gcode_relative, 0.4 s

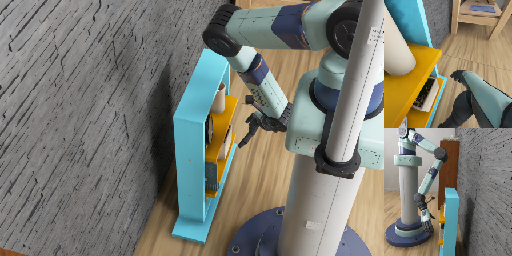R 309 270 273, -20 51 -83, 97 1 -23, 96, tips 15 -24 116, 21 118 117, 4 119 118, -13 119 114, -28 115 94. Camera -894 64 1608, 65 21 -73, 29 -96 -2

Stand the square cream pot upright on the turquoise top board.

G91 G1 X-2.1 Y33.8 Z-23.5
